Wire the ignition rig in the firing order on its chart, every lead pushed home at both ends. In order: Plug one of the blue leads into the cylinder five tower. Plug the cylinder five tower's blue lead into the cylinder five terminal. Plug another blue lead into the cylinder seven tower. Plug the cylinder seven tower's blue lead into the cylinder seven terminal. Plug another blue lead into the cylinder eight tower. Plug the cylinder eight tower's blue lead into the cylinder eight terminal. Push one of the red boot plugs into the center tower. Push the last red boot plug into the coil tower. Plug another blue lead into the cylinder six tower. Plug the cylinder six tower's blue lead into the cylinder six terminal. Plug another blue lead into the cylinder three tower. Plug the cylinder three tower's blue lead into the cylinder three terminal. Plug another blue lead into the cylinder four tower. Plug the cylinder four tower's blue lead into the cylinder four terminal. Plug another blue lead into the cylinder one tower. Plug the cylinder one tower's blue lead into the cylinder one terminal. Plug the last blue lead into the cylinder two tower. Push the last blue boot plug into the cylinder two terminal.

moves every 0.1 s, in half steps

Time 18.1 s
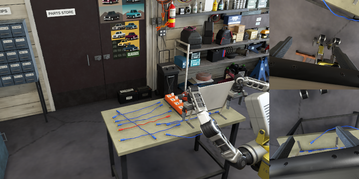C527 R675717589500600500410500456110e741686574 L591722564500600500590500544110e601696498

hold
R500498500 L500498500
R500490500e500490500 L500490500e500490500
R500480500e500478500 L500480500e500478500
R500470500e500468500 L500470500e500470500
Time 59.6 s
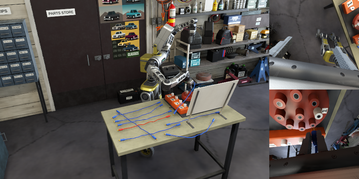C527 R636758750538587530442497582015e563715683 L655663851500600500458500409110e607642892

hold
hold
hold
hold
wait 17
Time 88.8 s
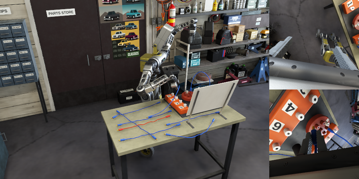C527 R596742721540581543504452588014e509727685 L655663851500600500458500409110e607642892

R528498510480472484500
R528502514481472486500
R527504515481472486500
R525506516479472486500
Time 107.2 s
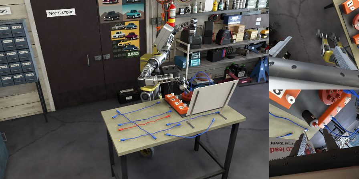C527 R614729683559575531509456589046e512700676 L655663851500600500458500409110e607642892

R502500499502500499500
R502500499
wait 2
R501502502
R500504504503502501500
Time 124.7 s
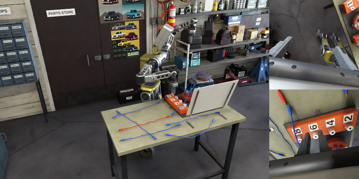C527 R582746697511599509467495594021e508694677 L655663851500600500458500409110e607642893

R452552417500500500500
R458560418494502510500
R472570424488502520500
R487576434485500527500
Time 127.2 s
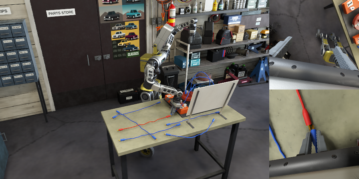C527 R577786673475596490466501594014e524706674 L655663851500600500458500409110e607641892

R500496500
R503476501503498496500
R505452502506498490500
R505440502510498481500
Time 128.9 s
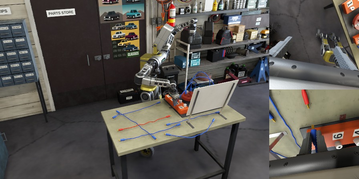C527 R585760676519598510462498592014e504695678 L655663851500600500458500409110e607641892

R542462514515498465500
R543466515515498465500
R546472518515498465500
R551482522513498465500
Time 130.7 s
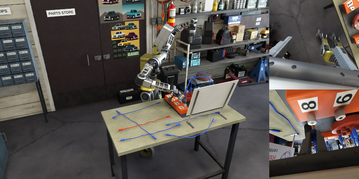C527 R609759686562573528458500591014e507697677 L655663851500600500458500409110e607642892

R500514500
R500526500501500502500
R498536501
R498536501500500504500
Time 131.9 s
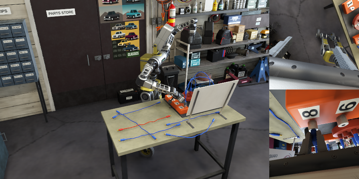C527 R609765686562573528458500591014e508699677 L655663851500600500458500409110e607642892

hold
R500500500
R500504500500500500510
R500506500500500500507
hold
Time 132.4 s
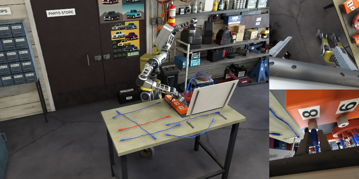C527 R609765686562573528458500591024e509699677 L655663851500600500458500409110e607641892

hold
R495498498
R483484493
R469468485502500499525
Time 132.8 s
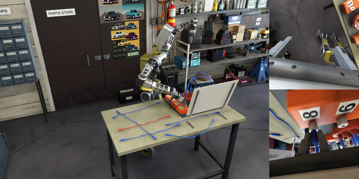C527 R608764685562573528458500591021e507698677 L655663851500600500458500409110e607641892

R453464476
R435470469503502501500
R423480464508508502500
R420494462514514504500
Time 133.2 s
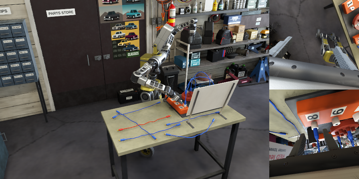C527 R595758679562573529461497592046e496691682 L655663851500600500458500409110e607641892

R436522467516516505500
R461546475515514506500
R485554485509508504500
R498546492504504503500
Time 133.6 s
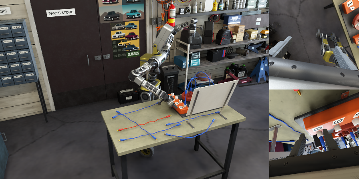C527 R585765674563572530470487594046e493690683 L655663851500600500458500409110e607642892

R501528497
hold
hold
hold
B496500500
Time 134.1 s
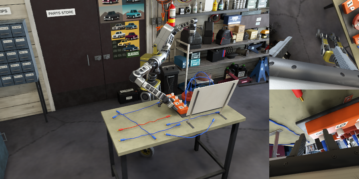C527 R585769673563572530471486595046e495691682 L655663851500600500458500409110e607642892

B484500500
B468500500
B455500500
B449500500
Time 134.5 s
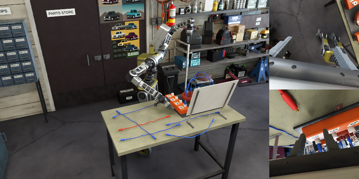C527 R575769678562572530471486595046e484691687 L644663856500600500458500409110e596641897

B450500500
B460500500
B475500500
hold
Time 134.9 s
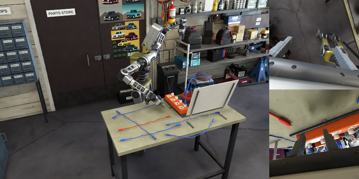C527 R558768686563572530471487595046e468691695 L627662863501600500458500409110e580642905

hold
hold
hold
hold
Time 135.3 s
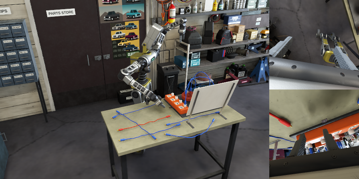C527 R559769685563572530471486595046e468691695 L628663863500600500458500409110e580642905

hold
hold
hold
R500500500503502501500
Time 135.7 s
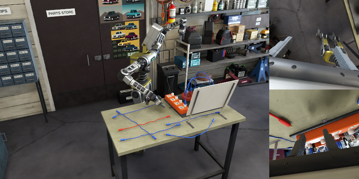C527 R559769686563572530471486595046e468691695 L628663863500600500458500409110e580642905

R503500496506506503500
R503502494510510506500
R504502491514516508500
R507500487519520510500
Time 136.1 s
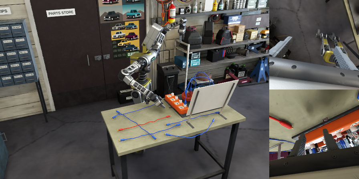C527 R559769684562572530479478595046e469692694 L628663863500600500458500409110e580641905

R508500486525526512500
R510502485531530515500
R512504484535534517500
R513504482537538518500
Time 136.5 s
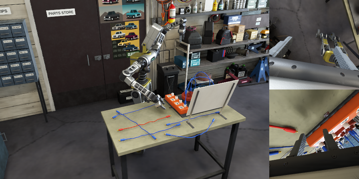C527 R562769681561572533503457590046e473694692 L628663863500600500458500409110e580641905

R514504481541542521500
R515502482545546523500
R515502482547548524500
R515504482550550525500
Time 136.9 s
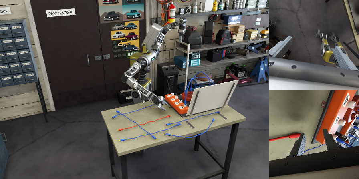C527 R565770677561571536538434565046e477697691 L628663863500600500458500409110e580641905

R515506482553550526500
R514506483553552526500e519526494 Le500500500
R513506486556552527500
R510508485562556530500
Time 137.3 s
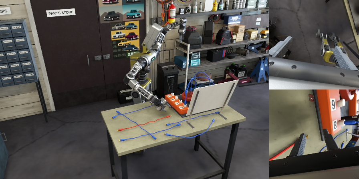C527 R568771674562567541567428517046e482701689 L628663863500600500458500409110e580642905

R512508484558552527500
R509508488556548527500e513526502
R506508490553546526500e510528501
R501510490550544525500e506526503
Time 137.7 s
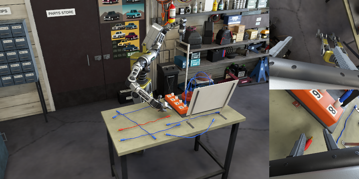C527 R569773671565562545576448462046e485707689 L628663863500600500458500409110e580641905

R501508490548540521500
R500510491546534521500
R500508491540530519500
R499506494536528517500e504518503
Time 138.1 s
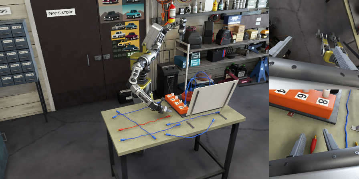C527 R570775669568556547567478429046e487711689 L628663863500600500458500409110e580641905

R496506497530522513500
R496506497524518510500
R498504496516512509500
R499504498510508506500
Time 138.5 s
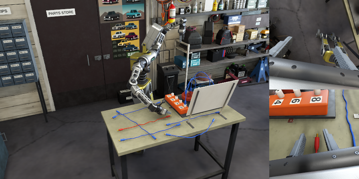C527 R569776668570553548557498418046e488714690 L628663863500600500458500409110e580641905

hold
hold
R500520500501500497482e506524506
R500540500e511544512
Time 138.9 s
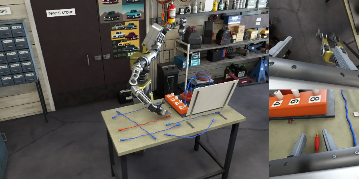C527 R569776668571553547556500417043e488716690 L628663863500600500458500409110e580641905

R500546500502502499500e514544513
R502536499501502497500e513536511
R500528500e510528510
R500522500e508522510
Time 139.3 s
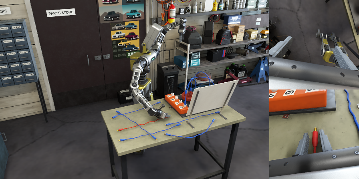C527 R569786668572551547555500417028e491724693 L628663863500600500458500409110e580642905

R500512500
hold
hold
R500500500500500500472
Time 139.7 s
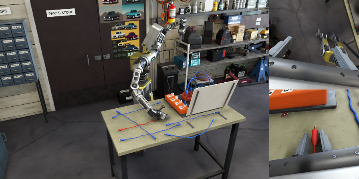C527 R569787668572551547555500417028e492726693 L628663863500600500458500409110e580641905

hold
hold
hold
R501496502
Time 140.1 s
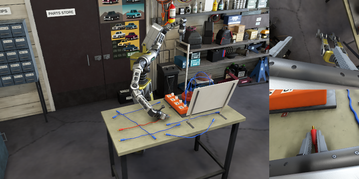C527 R569787668572551547555500417015e492726693 L628663863500600500458500409110e580641905

R504476511498498501500
R505452522494496501500e462466493
R507430533487488501500
R508416544479480500500
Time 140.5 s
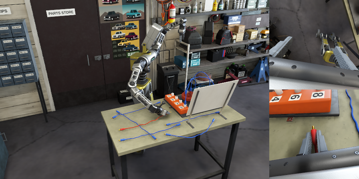C527 R570778672570554548559496419015e485719692 L628663863500600500458500409110e580641905

R512412555475476500500
R512420560475478500500
R506452540484486500500
R501484515496494500500
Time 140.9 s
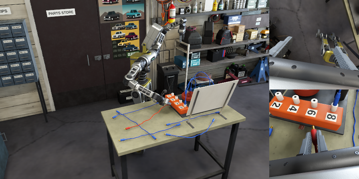C527 R572763683562562547570483430015e479703690 L628663863500600500458500409110e580641905

hold
hold
hold
hold
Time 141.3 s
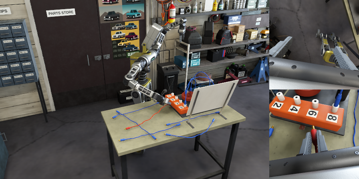C527 R572762683562562548570483431015e479703690 L628663863500600500458500409110e580641905

hold
R505492522491496500500
R512482546484490500500
R515476565475486500500
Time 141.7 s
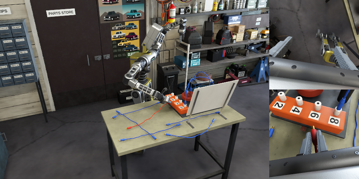C527 R573761688560565546572479434015e478700690 L628663863500600500458500409110e580641905

R517474573470484500500
R517472577468482499500
R517472577468480499500
R518474575470480498500
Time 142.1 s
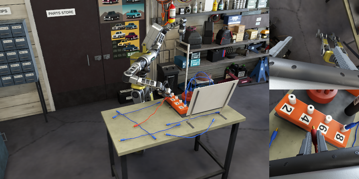C527 R577755704555575537580466451015e478695690 L628663863500600500458500409110e580641905

R517474573470480498500
R515476569469478501500
R516476567469478501500
R518476566468480499500
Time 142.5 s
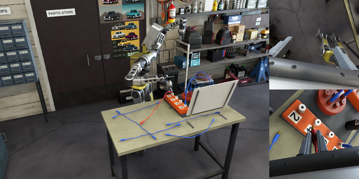C527 R581750720550582527586457474015e483707690 L628663863500600500458500409110e580641905

R517478564468480499500
R518478561469480501500
R519480560470480503500
R525482559470478503500
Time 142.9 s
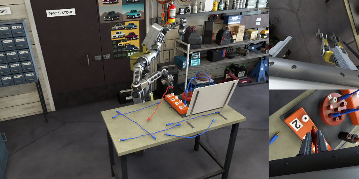C527 R585745733546588514589454497015e501720690 L628663863500600500458500409110e580641905

R530484554467478502500
R538488548468478504500
R544492542470478503500
R549496535470478503500e597486527
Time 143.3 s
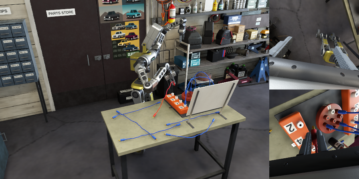C527 R593742744543590501588458523015e527725696 L628663863500600500458500409110e580641905

R552498528469480506500e589462522
R555502522469480506500e579448519
R557504517471478505500e567454523
R556506510471478505500e559468529
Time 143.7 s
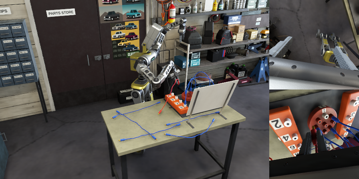C527 R603742749541591487585468542015e544716700 L628663863500600500458500409110e580642905

R555506509470478507500
R555506504470480507500
R555506500470480507500
R555506493470480507500
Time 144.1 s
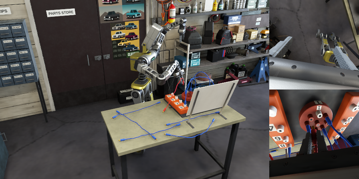C527 R617744750538588472577487563015e555711708 L628663863500600500458500409110e580642905

R558510484473482508500
R558520468481488506500
R555530454490494503500
R538540461
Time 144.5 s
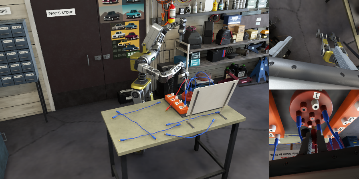C527 R629748744537585462571501571015e560709712 L628663863500600500458500409110e580642905

R518546479e495514498
R506542494e495512498
R500532500
R498518501
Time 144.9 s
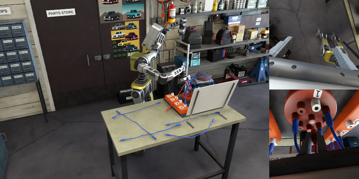C527 R632756741537585462571500571015e559712712 L628663863500600500458500409110e580641905

R500506500
hold
R500500500
hold
